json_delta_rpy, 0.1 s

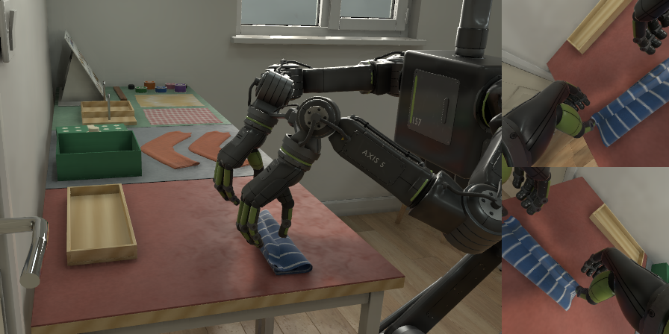R 544 26 70, -19 -4 -98, 97 15 -19, 30, tips 15 25 124, 21 69 125, 4 69 125, -13 69 122, -27 71 109. L 559 216 71, -18 3 -98, -97 18 18, 29, tips 15 -25 124, 21 -69 125, 4 -69 126, -12 -69 122, -28 -71 110. Base. Camera 874 1030 476, -31 -90 -31, -95 31 4

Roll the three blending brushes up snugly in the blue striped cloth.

{"right": {"position": {"x": -15.1, "y": -1.1, "z": -1.7}, "rotation": {"roll": 0.4, "pitch": -3.6, "yaw": 0.1}, "grip": 0.30}, "left": {"position": {"x": -17.8, "y": 1.9, "z": -1.2}, "rotation": {"roll": -0.8, "pitch": -2.9, "yaw": 0.0}}}
